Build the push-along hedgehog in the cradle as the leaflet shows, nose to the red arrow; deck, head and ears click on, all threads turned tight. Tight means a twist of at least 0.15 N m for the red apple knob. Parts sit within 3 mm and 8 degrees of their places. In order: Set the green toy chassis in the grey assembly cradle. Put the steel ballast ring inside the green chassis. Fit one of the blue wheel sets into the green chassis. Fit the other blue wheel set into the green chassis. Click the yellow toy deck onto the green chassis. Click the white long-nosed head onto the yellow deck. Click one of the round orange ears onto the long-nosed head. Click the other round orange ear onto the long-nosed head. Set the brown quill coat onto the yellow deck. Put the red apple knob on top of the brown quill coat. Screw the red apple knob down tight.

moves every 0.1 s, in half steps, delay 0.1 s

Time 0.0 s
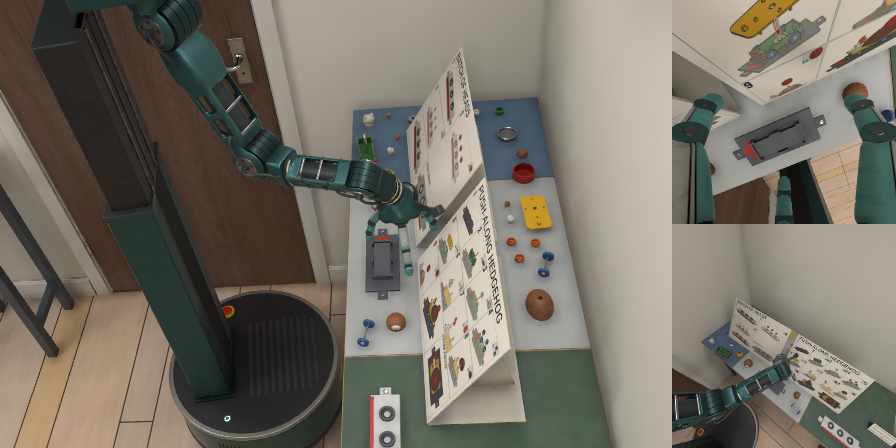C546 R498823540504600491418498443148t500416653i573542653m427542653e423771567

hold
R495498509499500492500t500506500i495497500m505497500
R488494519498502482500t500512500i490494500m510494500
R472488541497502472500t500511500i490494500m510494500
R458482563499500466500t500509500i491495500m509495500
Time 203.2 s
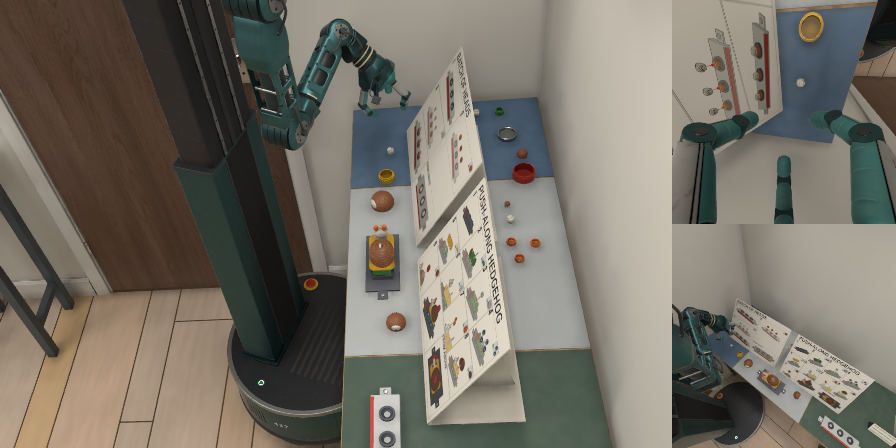C546 R493806648520596519415507552069t500457653i537521652m463521653e437773590

R466494551503478501500
R480498528
hold
hold
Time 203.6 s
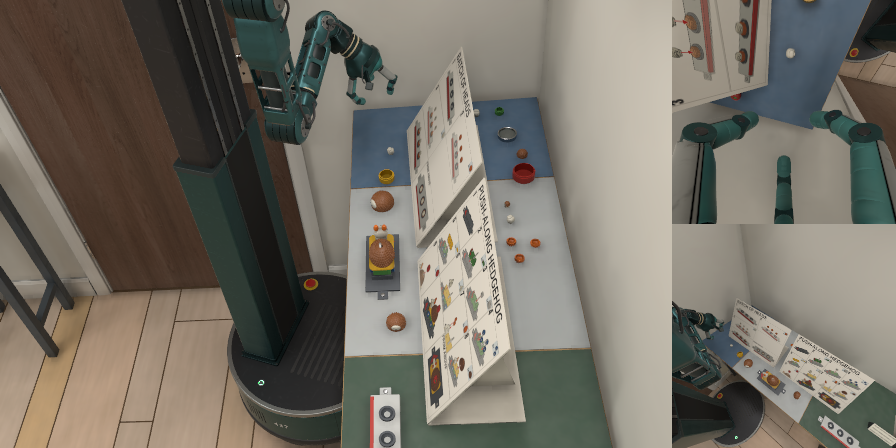C546 R486805659517596523408507537069t500457653i537521652m463521653e438772593

hold
R502498499500498500500 B504500500
B516500498
R502500499 B532500494
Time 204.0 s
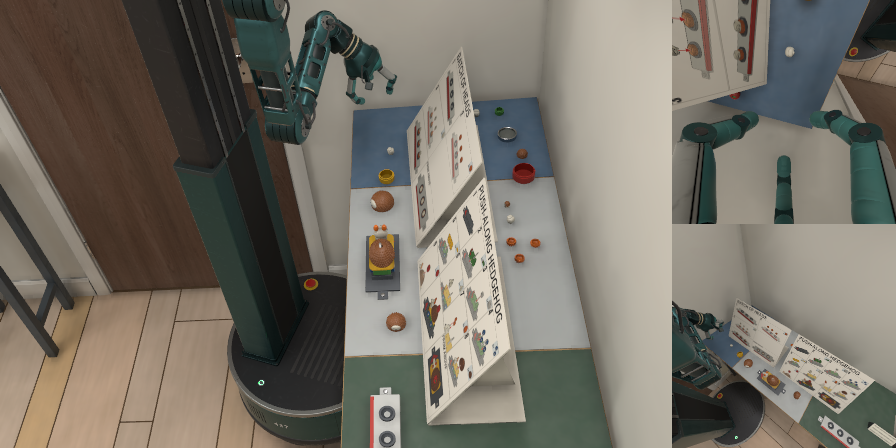C546 R486805659517596524407507537069t500457653i537521652m463521653e439772593

B544499486
B547498483
B541498485
B526499489
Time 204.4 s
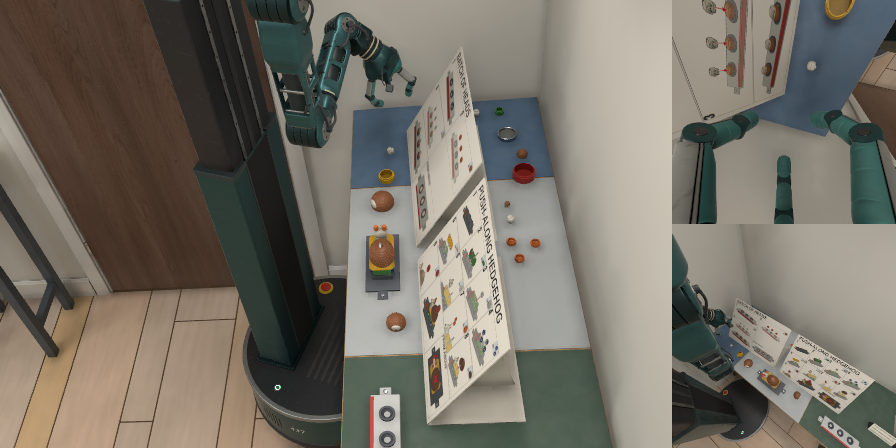C546 R501805653517596524407507537069t500457653i537521652m463521653e453773587

hold
hold
hold
hold
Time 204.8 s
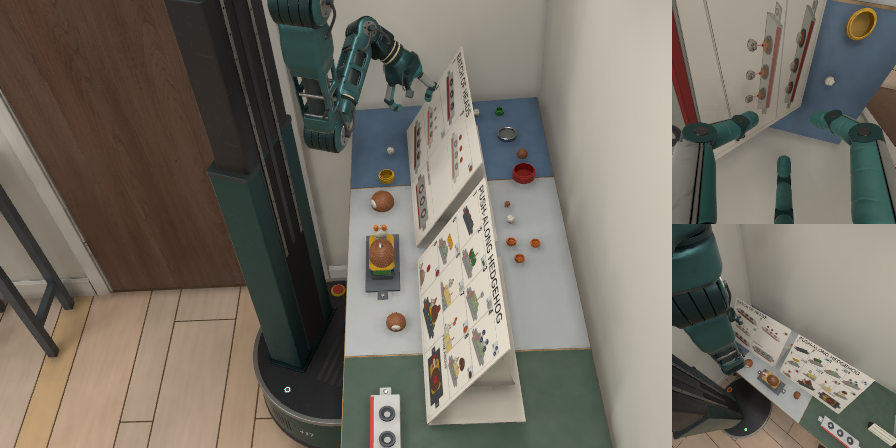C546 R509805648517596523408507539069t500457653i537521652m463521653e459773584

hold
hold
hold
hold
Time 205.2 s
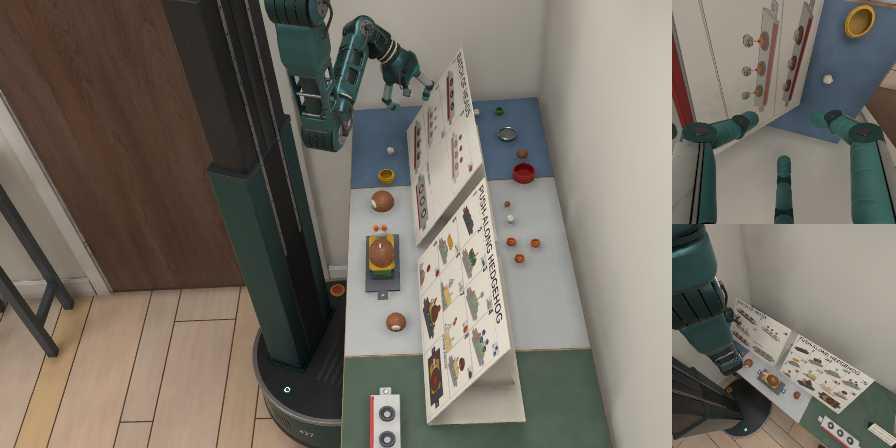C546 R509805649517596523408507539069t500457653i537521652m463521653e459773584

hold
hold
R507496503499490498500t500503500i498499500m503499500 B500500500
R510490508497478495500t500508500i493496500m507496500
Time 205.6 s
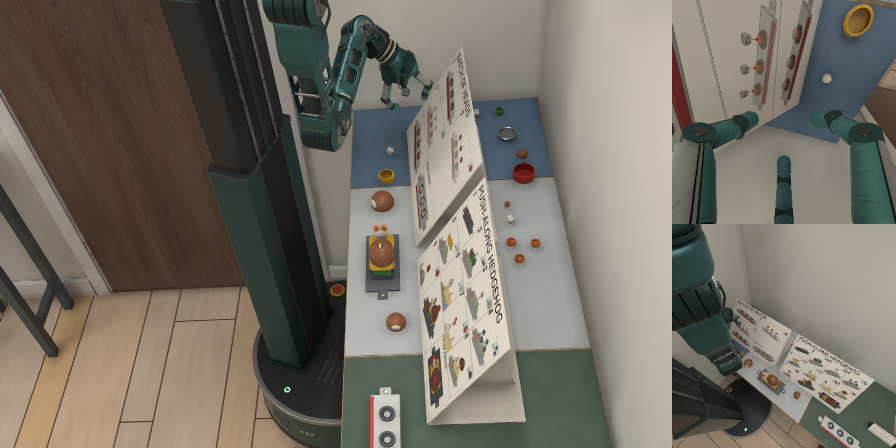C546 R507805649517596523408507539069t500457653i537521652m463521653e459773584

R516482516495466489500t500512500i490494500m511494500
R517480525495456486500t500513500i490494500m511494500
R520486530493446483500t500506500i494497500m505497500
R524496532492438481500t500504500i495497500m504497500
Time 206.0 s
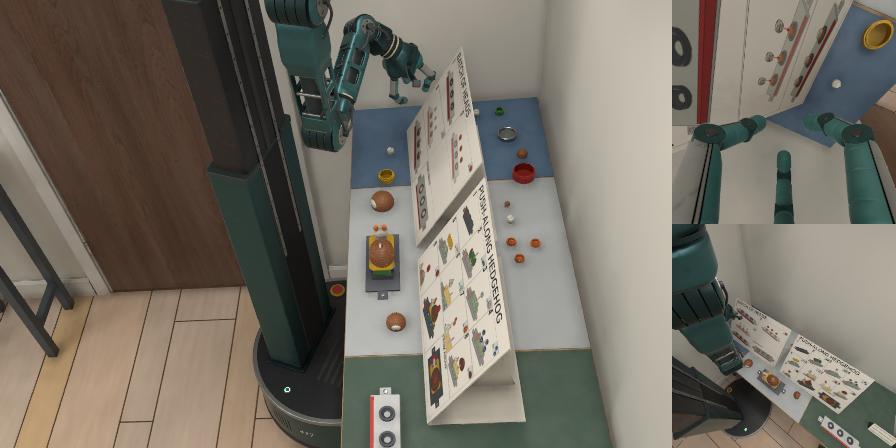C546 R511802652518595524402514517047t500469653i529516653m472516653e459772584

R526508531492438481500t500503499i497498499m504498499
R525518529492442481500t500506498i493496498m508495497
R523530526495448482500t500501499i499499499m502499499
R519534524496454483500t500499501i500500501m499501501
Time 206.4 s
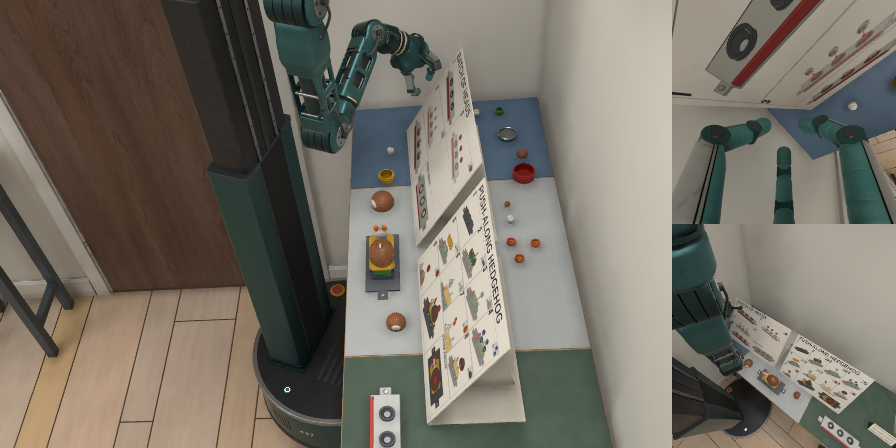C546 R516803659519595526407526474035t500475652i523513652m478513652e459773584

R512532518497464485500t500497501
R509524513498472489500m498501501
R506514505500484493500
R504506502501494497500
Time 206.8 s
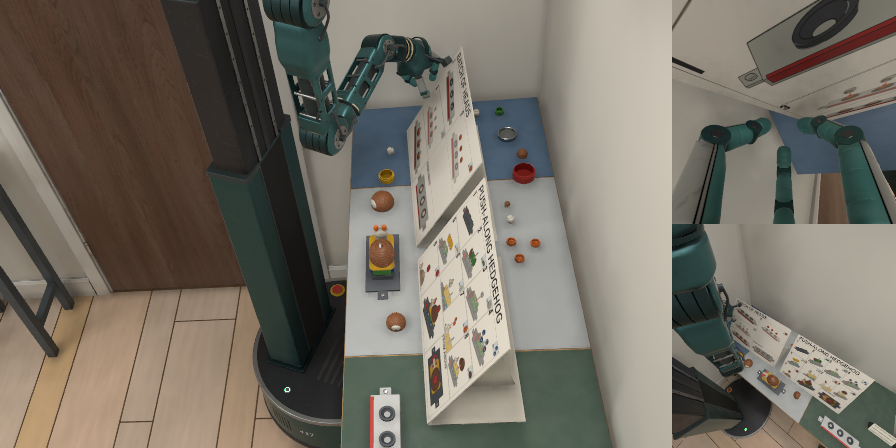C546 R519809663521593528421534449036t500473652i523513653m477513653e459773582

hold
hold
hold
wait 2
R497504514495500503500t500505500i495497500m505497500
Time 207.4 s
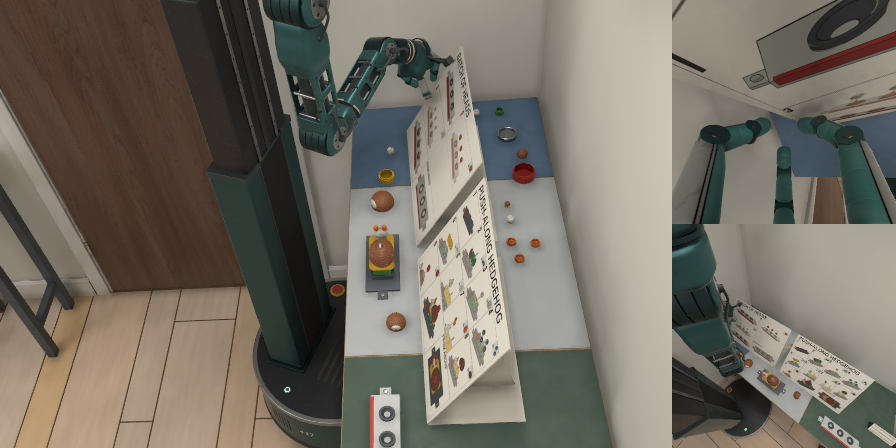C546 R519810664522593529423535447037t500473652i523513653m477513653e459773582

R496510529487500506500t500510500
R497514538485500506500t500505500i495497500m505497500
R498514540485500506500t500505500i495497500m505497500
R497514538486500507500t500502499i496497498m504497498
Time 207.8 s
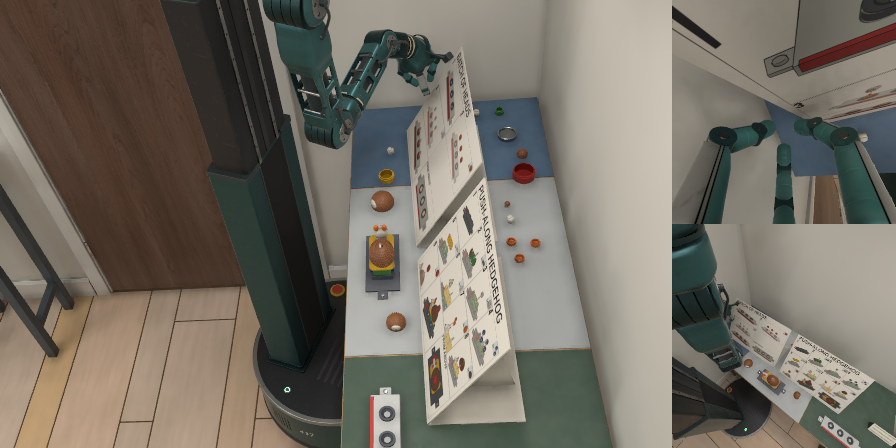C546 R519811668519595523422529445025t500480652i519511653m481511653e462772588

R496512537486500507500t500506498i492495496m508495496
R495514535486500507500t500501500i498499499m502499499
R498514536486500507500t500503499i496498499m504498499
R505516528488500508500t500498501i503502502m497502502
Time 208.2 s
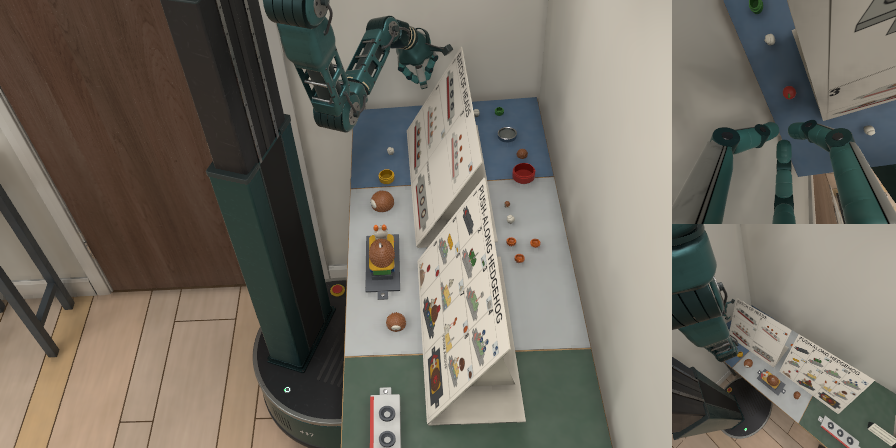C546 R518814676514598513421519442012t500484651i512507650m488507650e467770599

R512520518491500508500t500501500i499500500m501499500
R517524508495500511500t500498502i503502502m497502502
R522524500498500511500t500499501m498501501
R522524497499500513500
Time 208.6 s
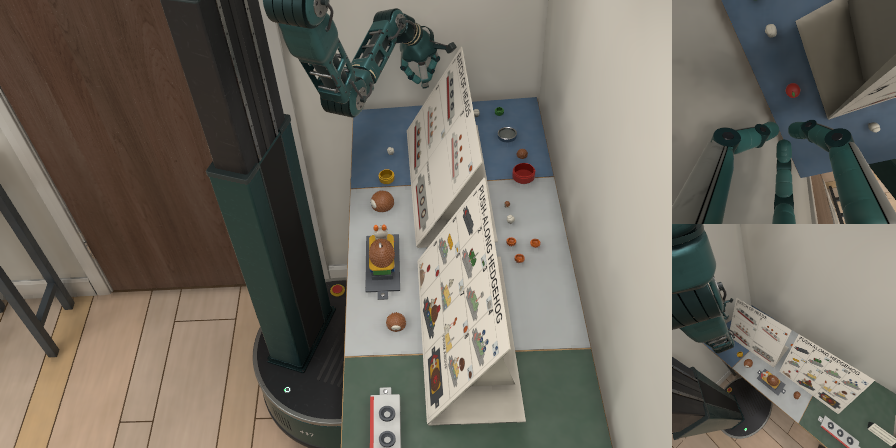C546 R519819680508600506420510441014t500484652i513508651m487507651e471767607

R523524499499500513500
R523524499499500513500
R522526497498500511500
R520526494496500508500
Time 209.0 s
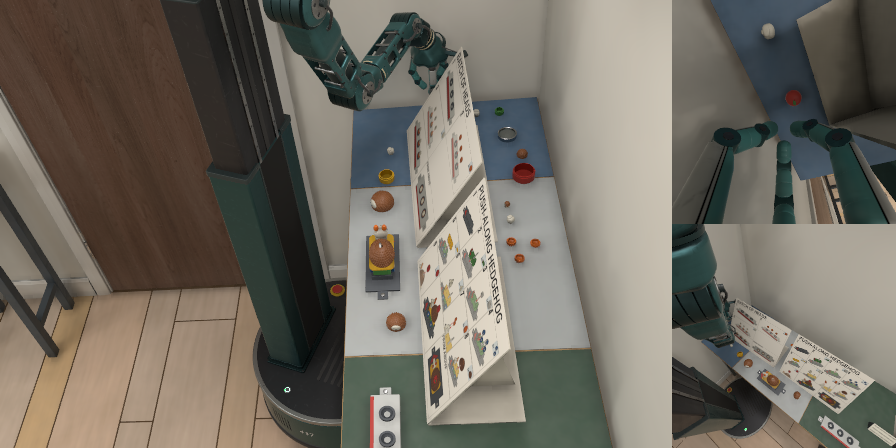C546 R524824679499600504419501441018t500483653i515509653m485508652e476765610

R515526490495500506500
R510528486493500505500
R508528487492500503500
R508526487492500503500
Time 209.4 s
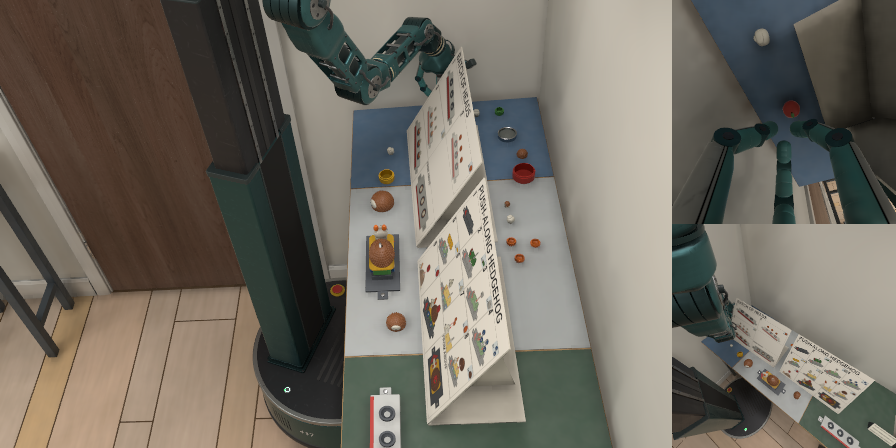C546 R527830678493600501419495441018t500483653i515509653m485509652e480763613

R505526487492500503500
R503516491494500502500
R502506496
hold
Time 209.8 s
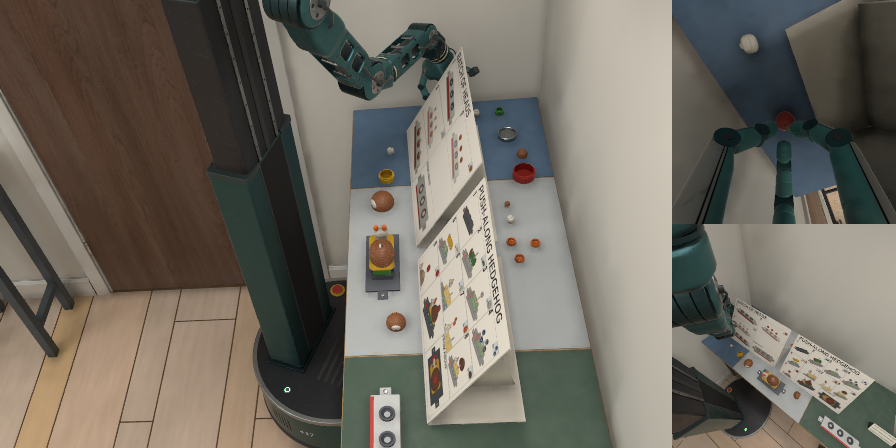C546 R528835675491599495420490441018t500483653i515509653m485509652e482762615

hold
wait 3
Rt500495500i504503500m495503500
Rt500490500i508505500m492505500
hold
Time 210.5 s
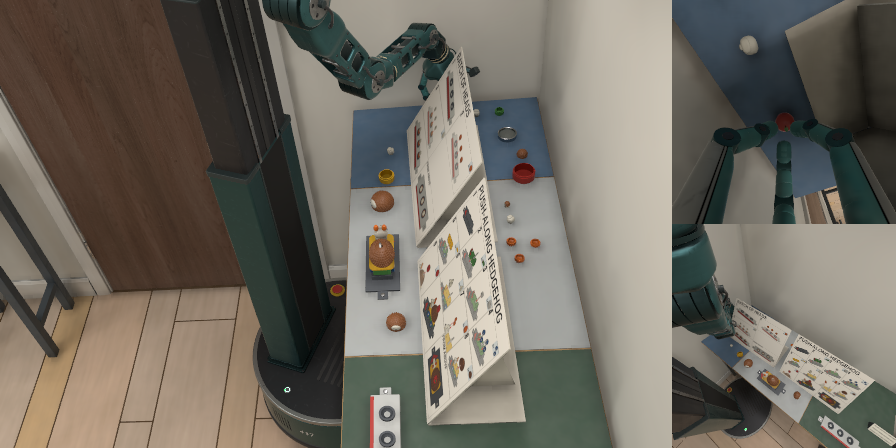C546 R528835675491599495419490442020t500482653i516509653m484509652e482762615

Rt500495500
hold
hold
R497506499
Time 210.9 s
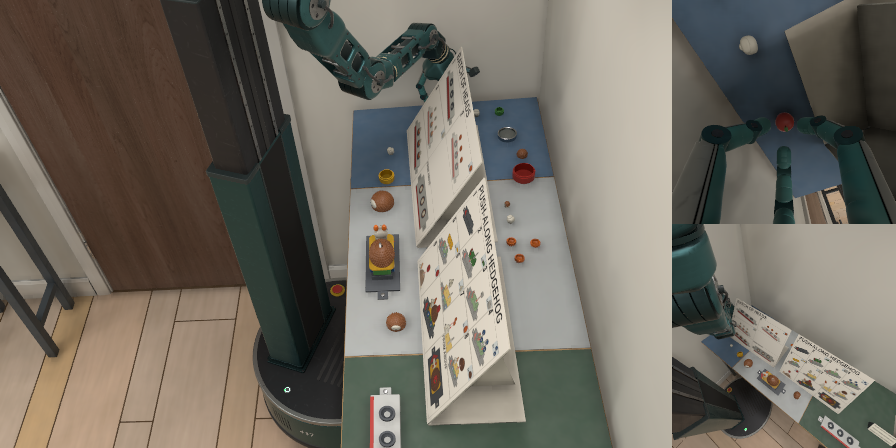C546 R528835675491599495420490442036t500473653i523513653m477513652e482762615

R494516499
R493524497497500499500
R497524499
R499522498
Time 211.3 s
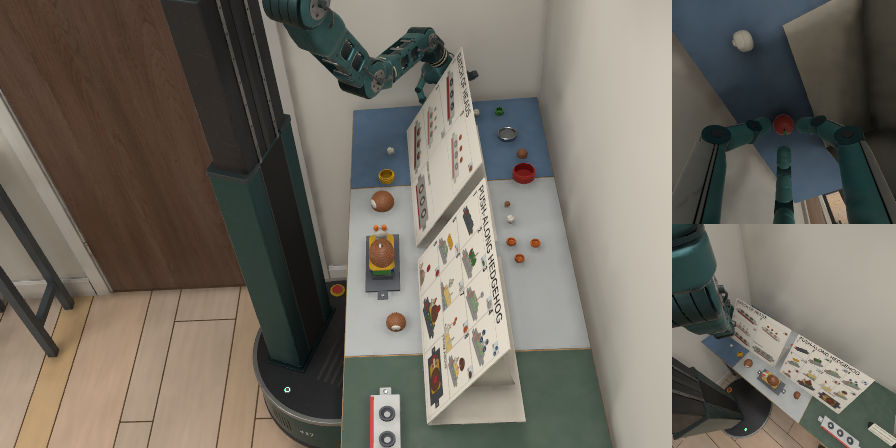C546 R527838674491599494420489442037t500473653i523513653m477513652e482762615

R500520500
R500518500
R500518500
R500514500
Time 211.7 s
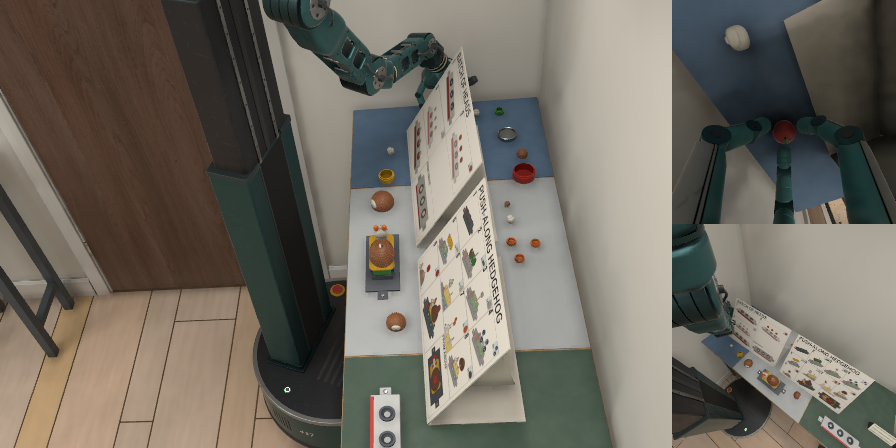C546 R527842675491599494419489442037t500473653i523513653m477513652e483761617

hold
hold
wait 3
Rt500506500i495497500m505497500
Rt500512500i490494500m510494500
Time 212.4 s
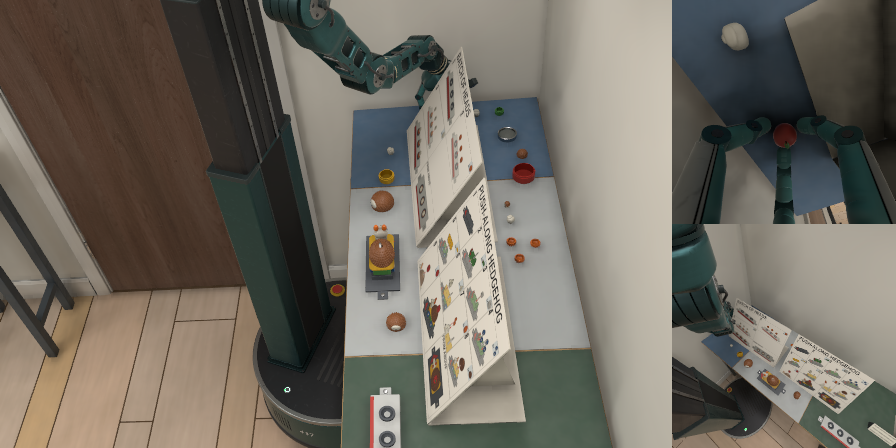C546 R527844675492599494419489442037t500473653i523513653m477513652e483760617

Rt500512500i489494500m510494500
Rt500503498i496498498m504498498
Rt500505496i492495495m507496495
Rt500508495i488493492m511494493
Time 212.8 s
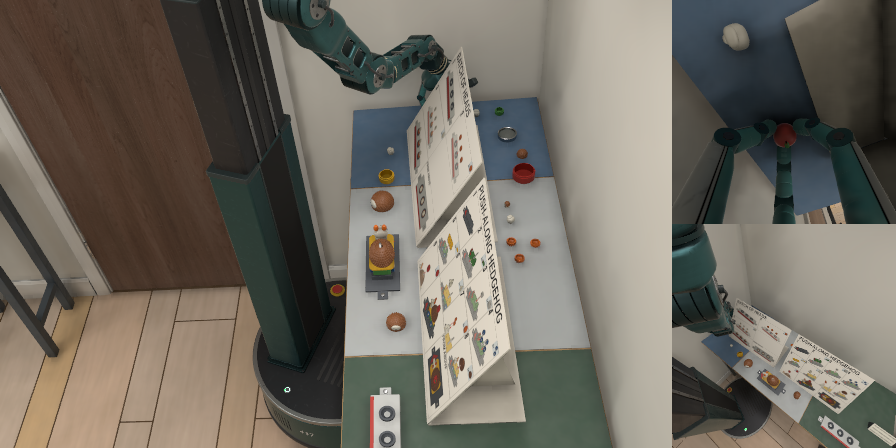C546 R527843675492599494419490442024t500480654i518511654m482510654e483760617

R500494500
R500482500i489494494
R502472499
R503468501502502499500
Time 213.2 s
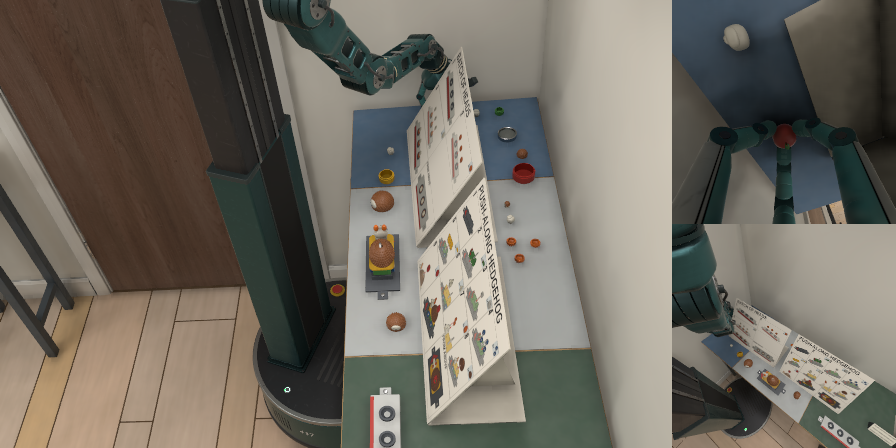C546 R527842675492599494419490442023t500481652i518510652m483510652e483761617

R504466502503502501500
R503466505503500501500
R501468509504500499500
R496470512508500497500
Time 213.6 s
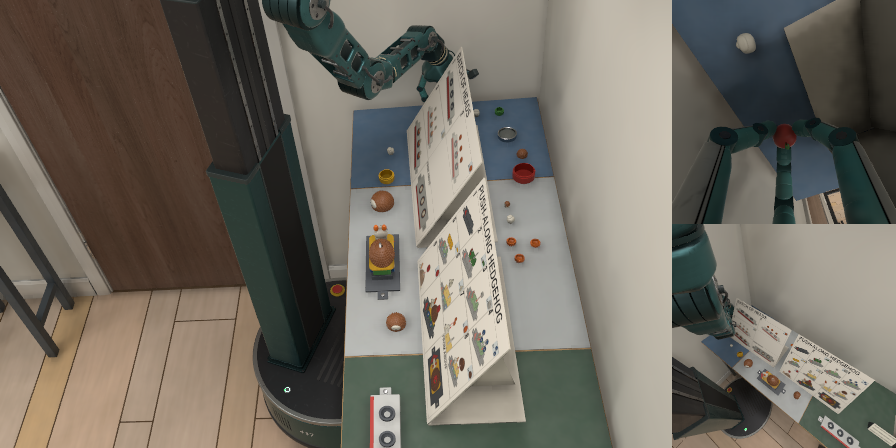C546 R528835675492600495419491442023t500481652i518510652m483510652e481762615

R493470515509500496500
R493470515509500496500
R489470512508500494500
R484472509505500494500
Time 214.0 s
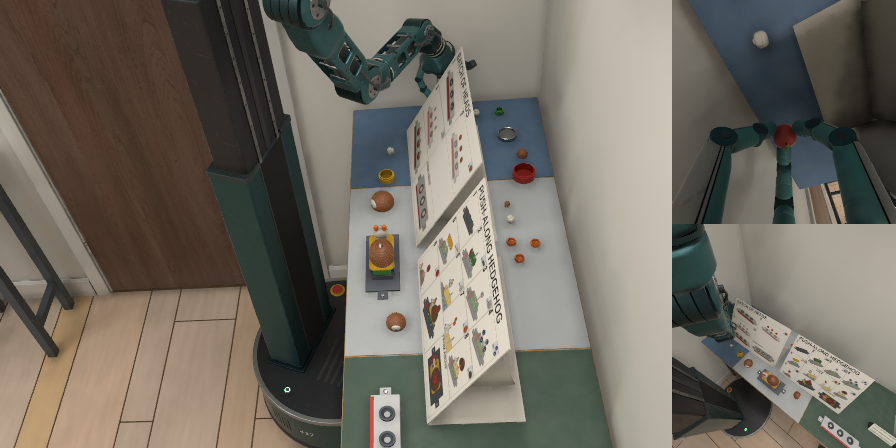C546 R527829678494600501419496442023t500481652i518510652m483510652e479764612

R480472506503500491500
R476472504504500488500
R473470504503500486500
R474472501501500487500
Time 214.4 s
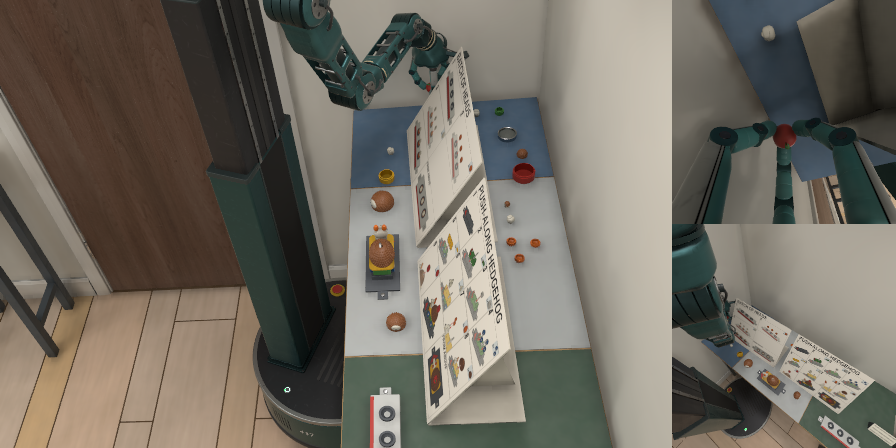C546 R523823680501600505419504442023t500481652i518510652m483510652e475766609

R473472499501500487500
R470474499502500489500
R467478494502500492500
R462482490
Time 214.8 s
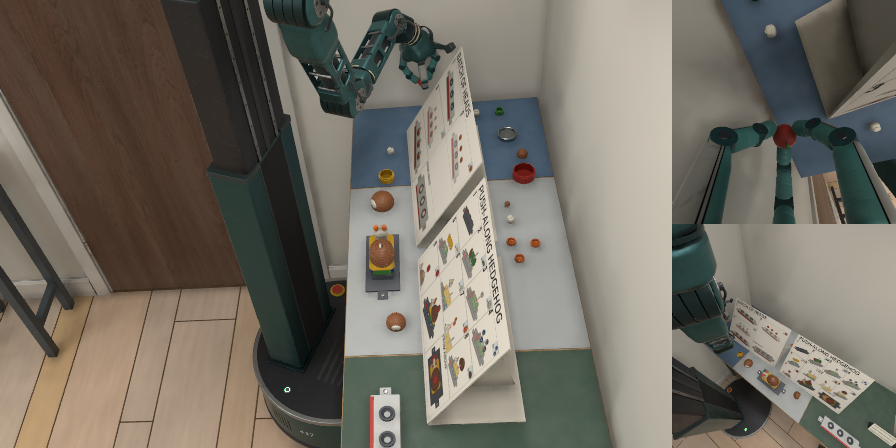C546 R518817679510599507420512442023t500481652i518510652m483510652e470768606

R466482482502502499500
R484472477509506499500
R500464461515510497500
R503458437521516495500
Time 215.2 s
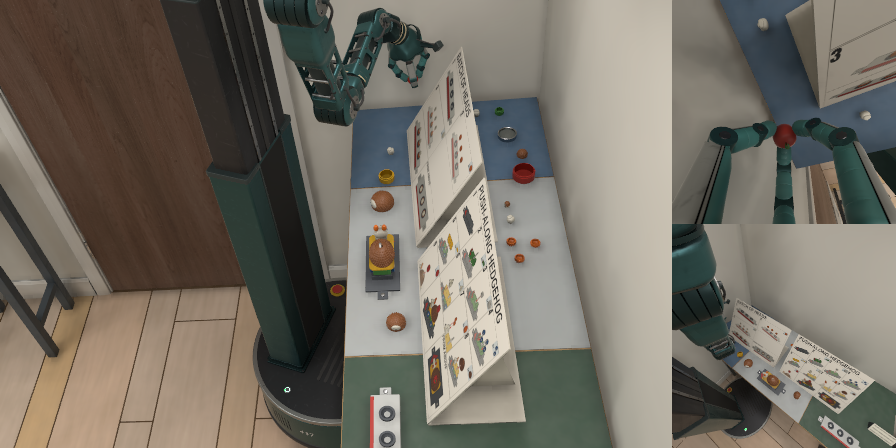C546 R512812676513599509419516444023t500481652i518510652m483510652e466770601

R503452413524522496500
R505446395521530495500
R509440392515534497500
R514440403509534499500
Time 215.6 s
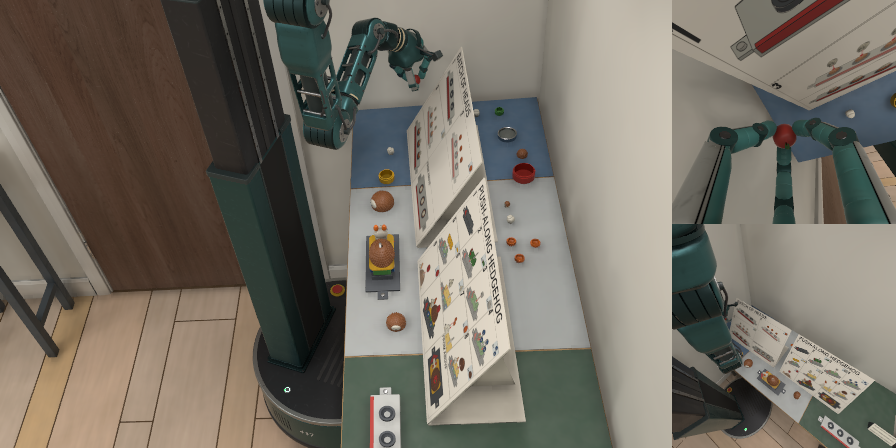C546 R513802660519596522412526460023t500481652i518510652m483510652e459773584

R532438420506536498500
R555436436504540499500
R571432441503542498500
R576428438502544496500
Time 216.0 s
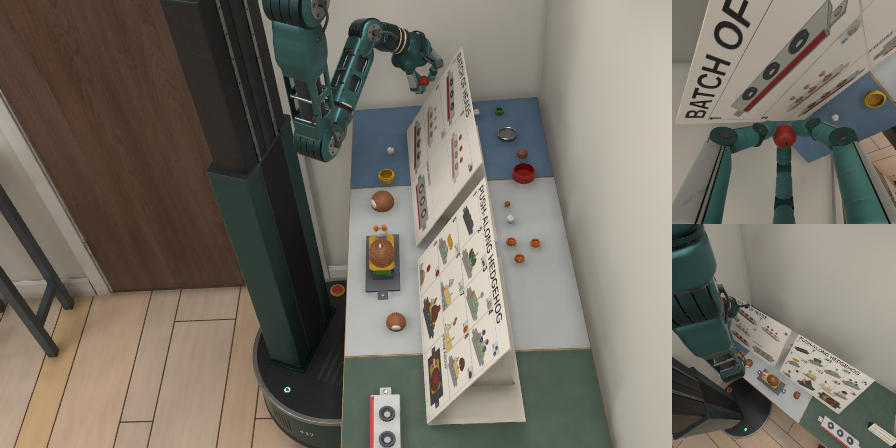C546 R519789643526594523405529486023t500481652i518510652m483510652e457773579

R572430429501544497500
R566438419501542497500
R559456409498538497500
R550476400493534497500
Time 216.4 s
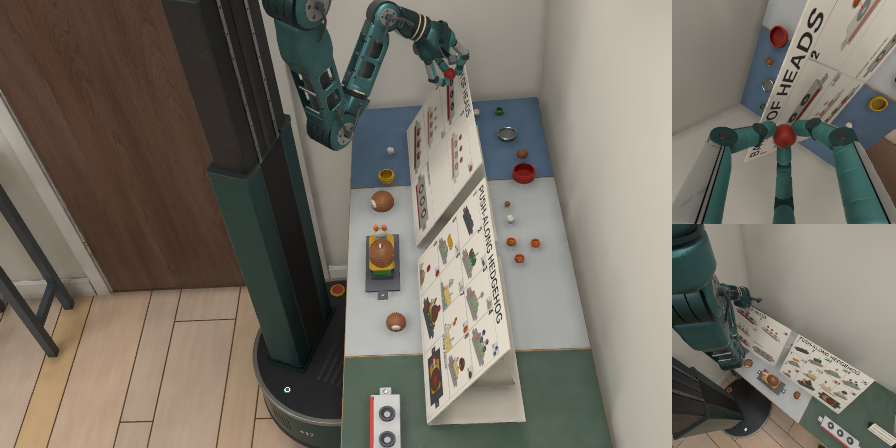C546 R534776628533593516406531515023t500481652i518510652m483510652e464772587

R544490390493534500500
R537498385493534500500
R530500385493536500500
R524500387493536500500
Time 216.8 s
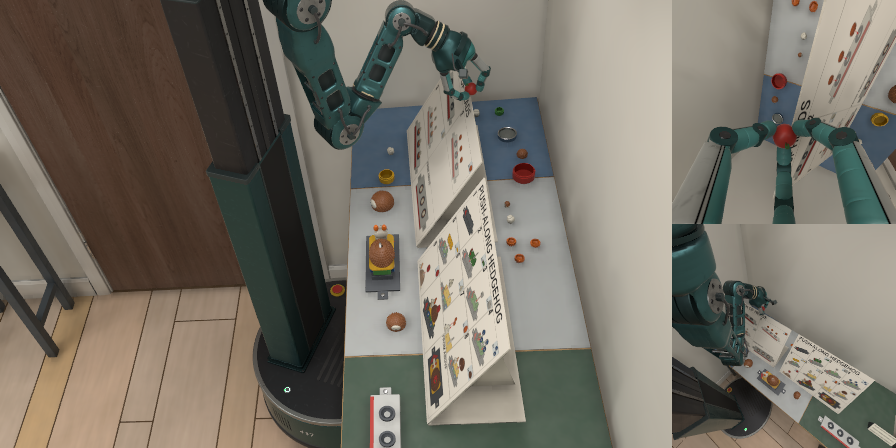C546 R543772606536593505412532536023t500481652i518510652m483510652e467772586

R516498385496536501500
R510500384496536501500
R502500382494536502500
R495502382495534503500
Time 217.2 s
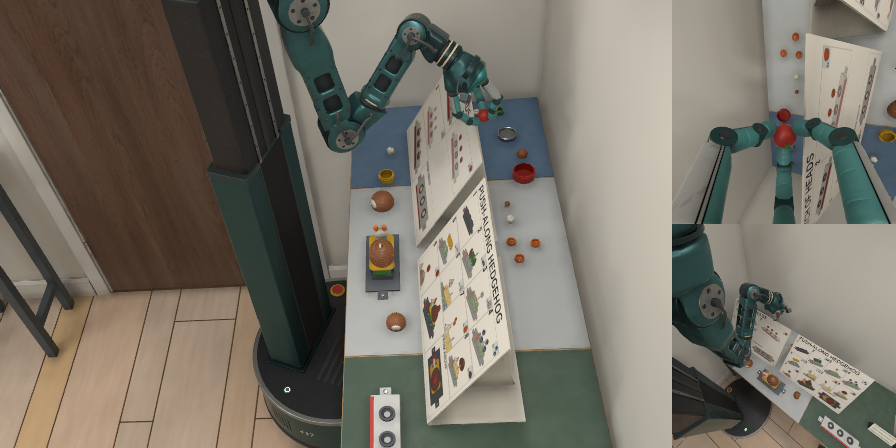C546 R546772582535593494424532556023t500481652i518510652m483510652e469772584

R486502381495534503500
R477504382495532503500
R470504385495530503500
R462504388495528506500
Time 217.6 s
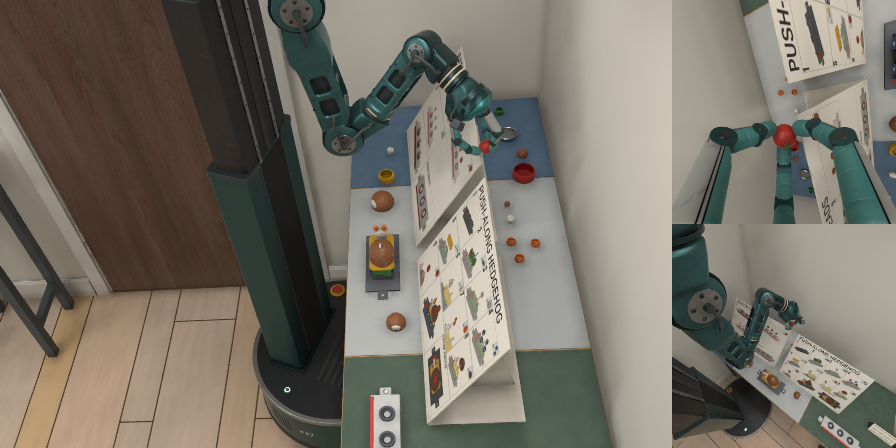C546 R544773558530594484439532572023t500481652i518510652m483510652e470772580

R454512394496524508500
R443530403497522507500
R433548413501520504500
R423558419501522502500
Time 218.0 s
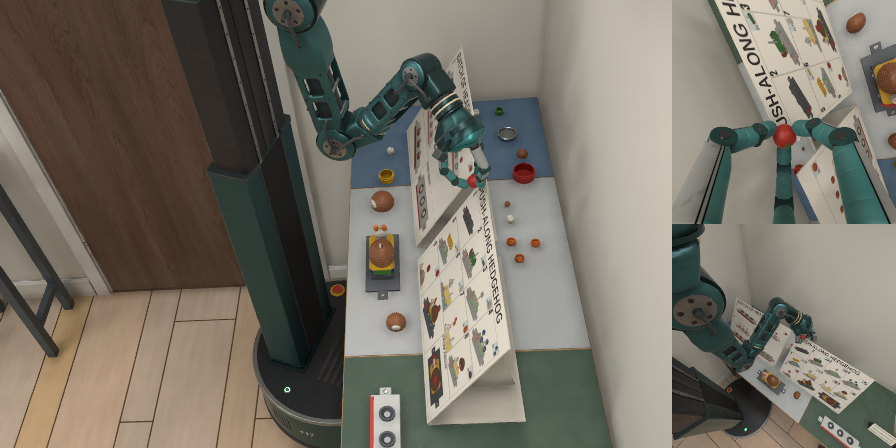C546 R534776536523595478451531581023t500481652i518510652m483510652e467772578

R418564426501524502500
R415568432501526502500
R419566439501524502500
R427560446500522500500
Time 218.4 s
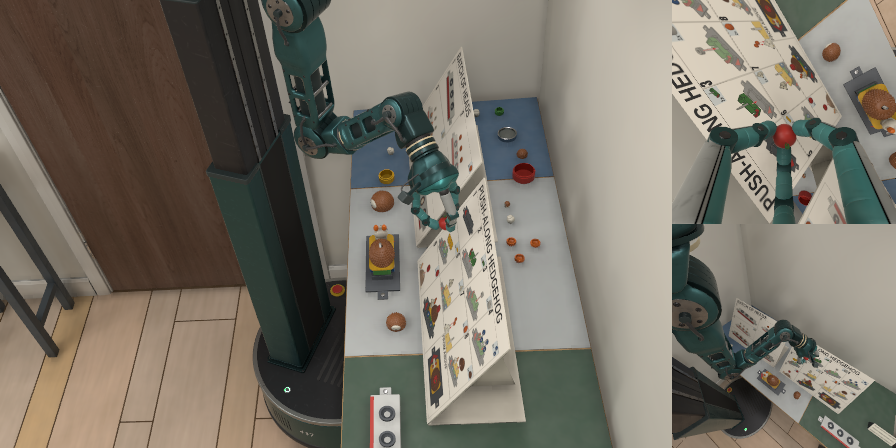C546 R518788520518595476465529589023t500481652i518510652m483510652e455773582

R445558441497520499500
R468562425496516498500
R487568417496514498500
R495572419496512498500
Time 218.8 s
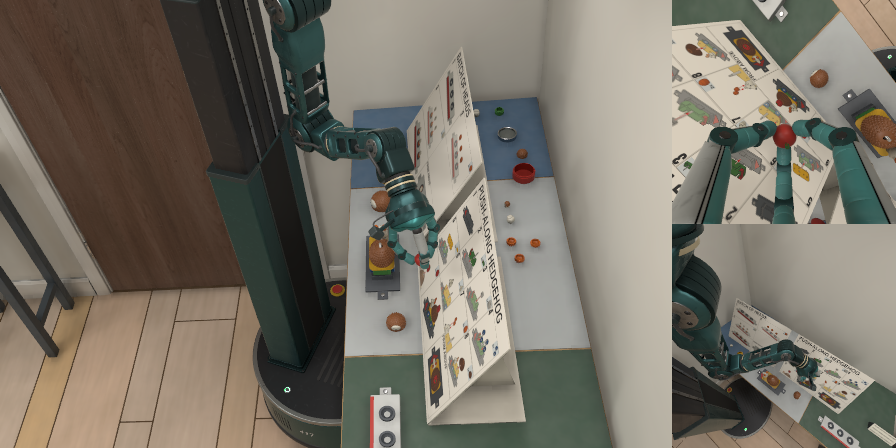C546 R506801507515595474478529593023t500481652i518510652m483510652e453772586

R498568436498508497500
R498558458
R498540479499502498500
hold
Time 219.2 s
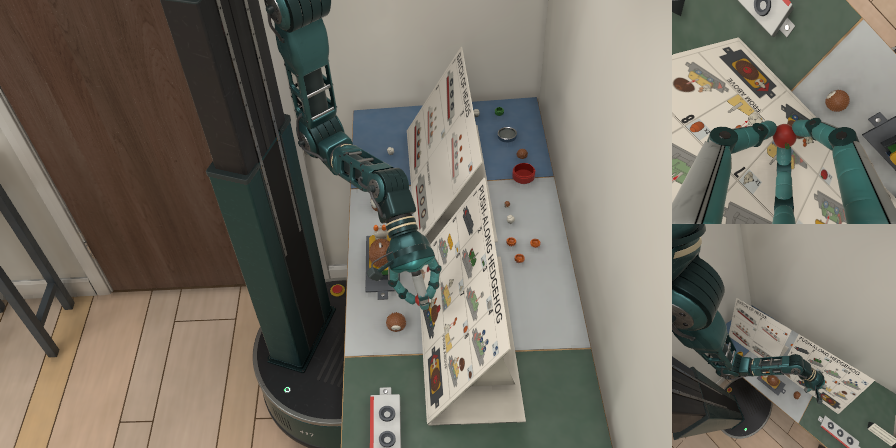C546 R505814494515595472484530594023t500481652i518510652m483510652e457773582

R502504499t500507497i489495495m511494495
hold
hold
hold
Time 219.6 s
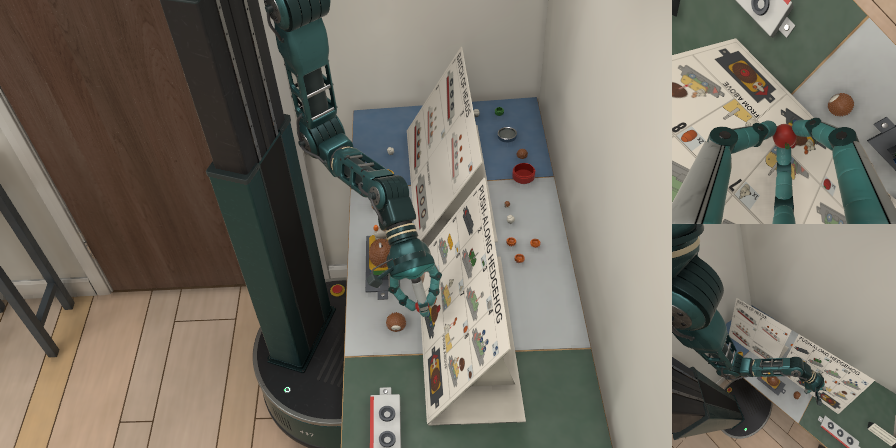C546 R505817493516595472485531594023t500481652i518510652m483510652e457773581

hold
B495500505
B485500515
B473499527
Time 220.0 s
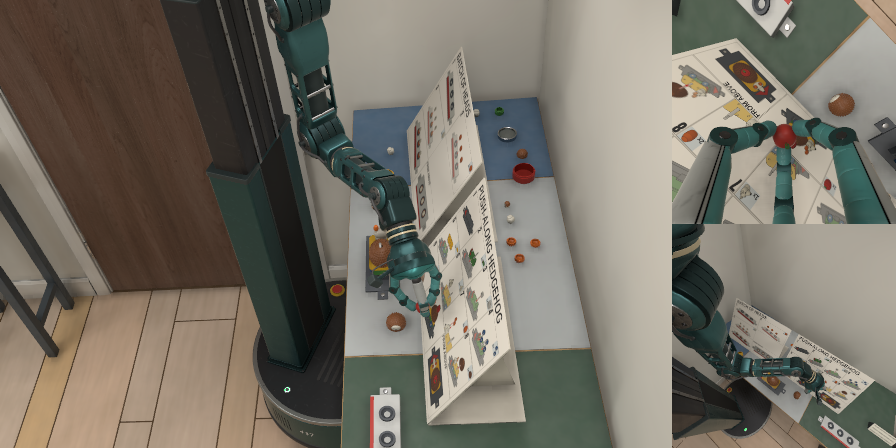C546 R505817493516595472484531594023t500481652i518510652m483510652e457773581

R495496503i489495495 B462499538
Ri489495495 B453498546
R493496504i489495495m511494494 B445497554
Ri489495495m511494494 B439497561
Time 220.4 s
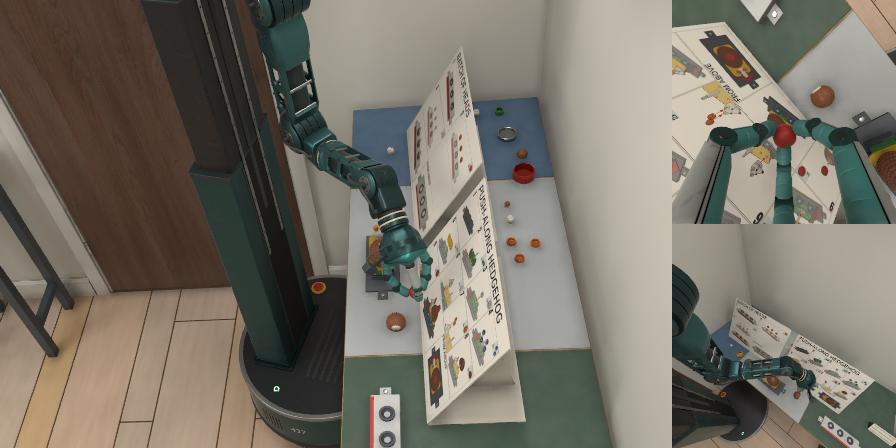C546 R501817505518595473475531592023t500481652i518510652m483510652e444773588

R500500500i489495495m511494495 B434496565
Ri489495495m511495495 B430496568
Ri489495495m511495495 B429495570
Ri489495495m511495495 B430496568
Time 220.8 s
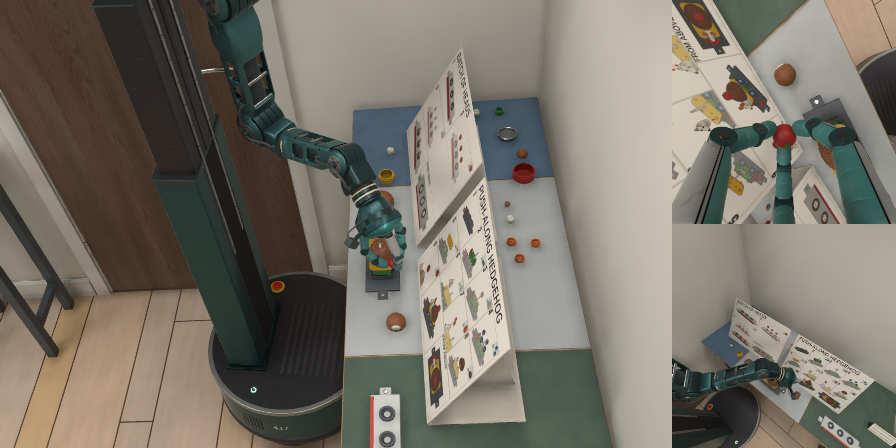C546 R490817526523595477458531586023t500481652i518510652m483510652e419773597

Ri489495495m511495495 B432496566
Ri489495495m511495495 B436496562
Ri489495495m511495495 B443497557
Ri489495495m511495495 B451497548
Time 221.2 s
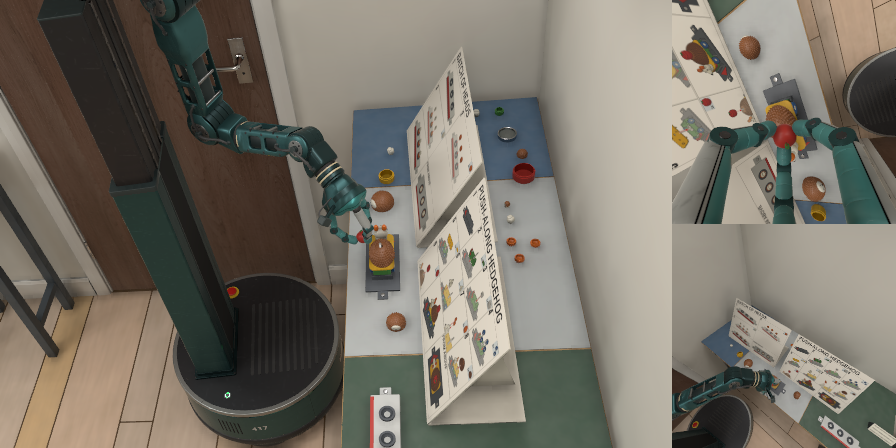C546 R473816546527595482443531576023t500481652i518510652m483510652e391773601

Ri489495495m511495495 B460498539
R504502500i489495495m511495495 B469499529
Ri489495495m511495495 B480499517
R504502498i489495495m511495495
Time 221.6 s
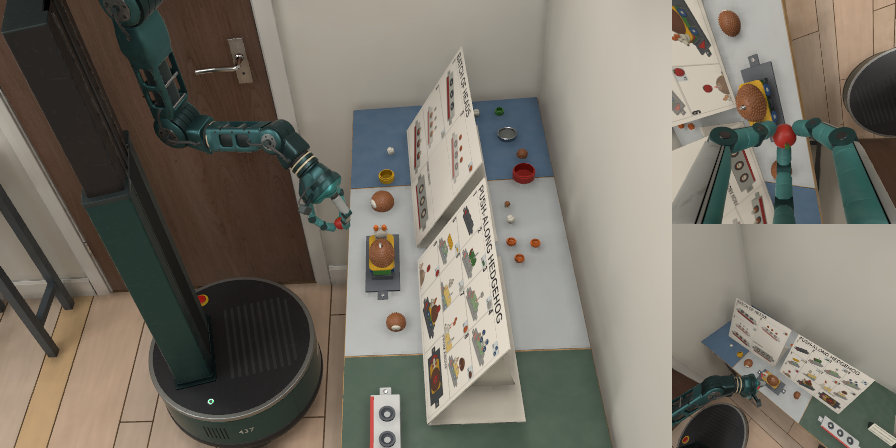C546 R461816555529595485434531569023t500481652i518510652m483510652e373773601

Ri489495495m511495495
Ri489495495m511495495
Ri489495495m511495495
Ri489495495m511495495
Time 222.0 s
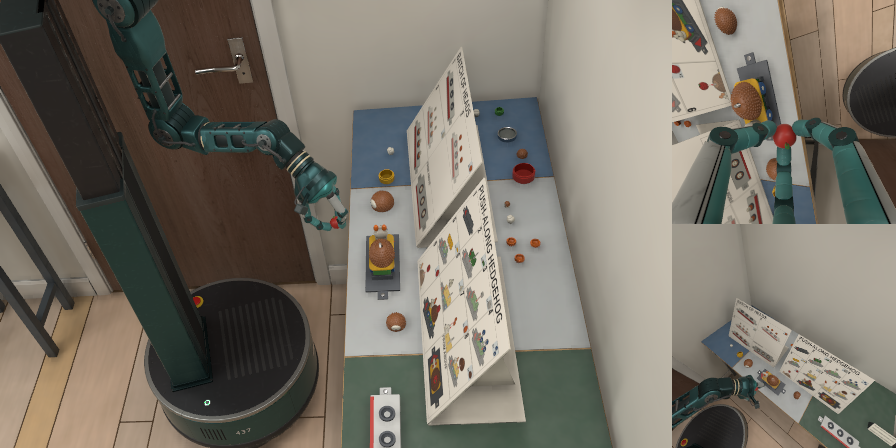C546 R460817556529595486433531568023t500481652i518510652m483510652e371773601

Ri489495495m511495495
Ri489495495m511495495
Ri489495495m511495495
Ri489495495m511495495
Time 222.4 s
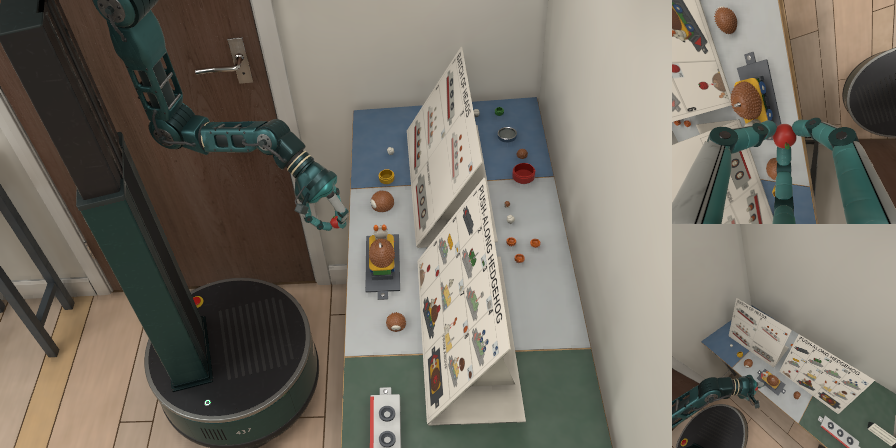C546 R460816556529595486433531568023t500481652i518510652m483510652e371773601

Ri489495495m511495495
Ri489495495m511495495
R506498496i489495495m511495495
R520498490502500502500i489495495m511495495
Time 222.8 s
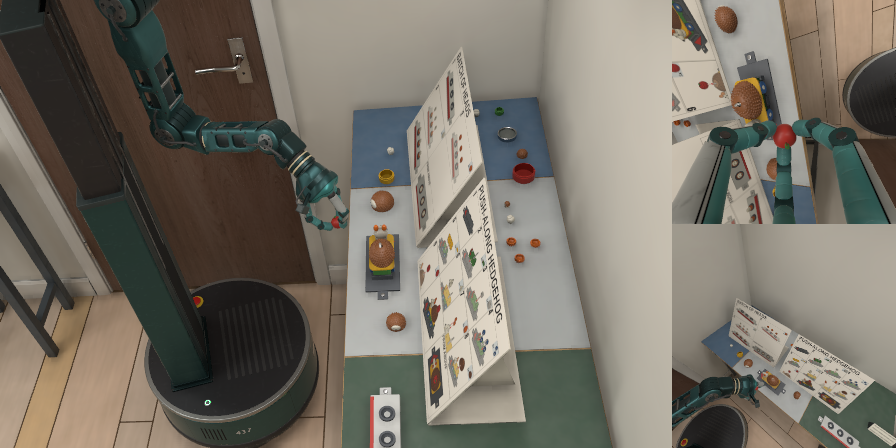C546 R460817556529595486433531568023t500481652i518510652m483510652e371773601

R542500481502500506500i489495495m511495495
R560504473504500508500i489495495m511495495
R572504469504500508500i489495495m511495495
R572504467504498506500i489495495m511495495
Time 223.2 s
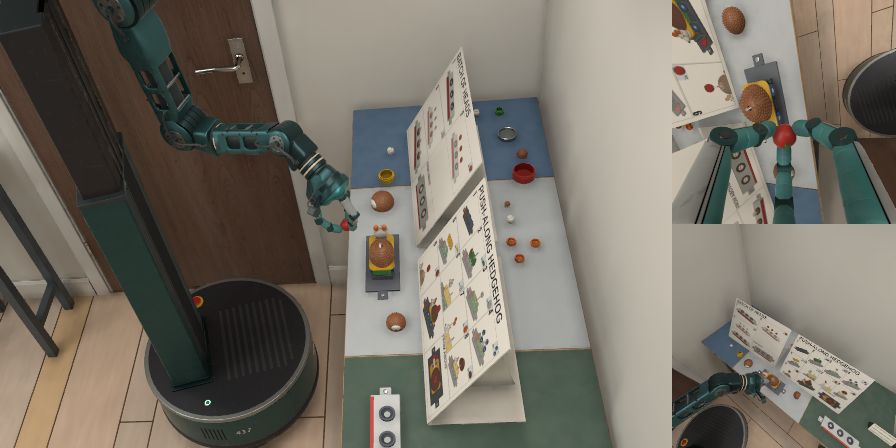C546 R468817553526596487432527568023t500481652i518510652m483510652e380772597

R560504471506498510500i489495495m511495495
R546504477512500518500i488495495m511495495
R534504484518500526500i488495495m511495495
R528504488522500534500i488495495m511495495
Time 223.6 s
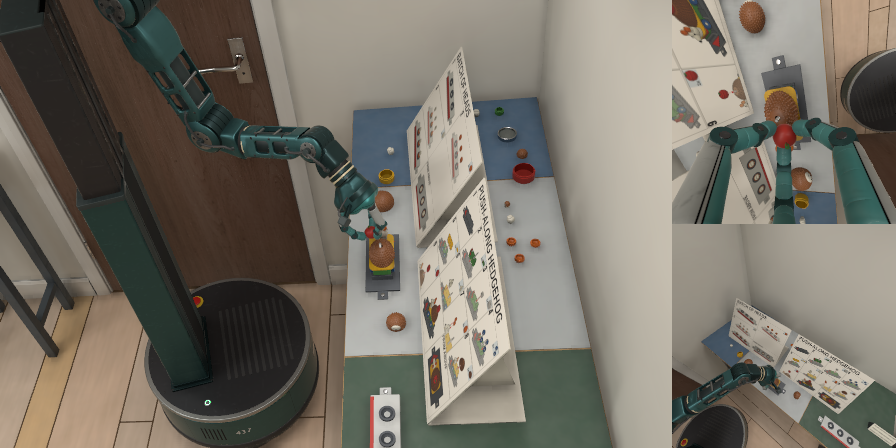C546 R480818547518598493430518569023t500481652i518510652m483510652e397768590

R520508492520500534500i488495495m511495495
R512514494514500526500i488495495m511495495
R504516498508500516500i488495495m511495495
R500508500504500506500t500506497i488495494m511495494
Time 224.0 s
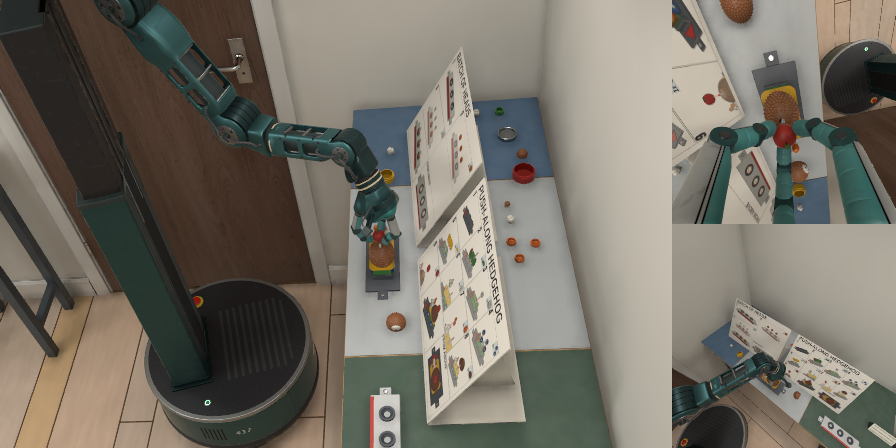C546 R484820545495600506429493570023t500481652i518510652m483510652e414759582

Ri488495494m511495494
Ri488495495m511495495
Ri489495495m511495495
Ri489495495m511495495
